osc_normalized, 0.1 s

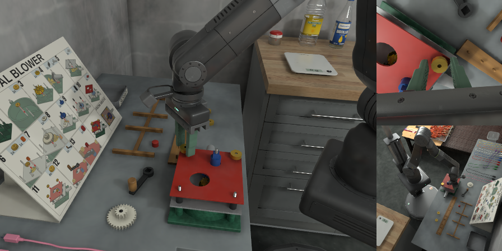R 438 224 105, 0 0 -100, 92 -40 0, 35. Base. Camera 145 662 514, 46 -70 -55, -82 -57 3

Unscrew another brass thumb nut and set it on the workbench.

[0.002, -0.003, -0.004, -0.001, -0.001, -0.339, 0.37, 0.000, 0.000, 0.000]
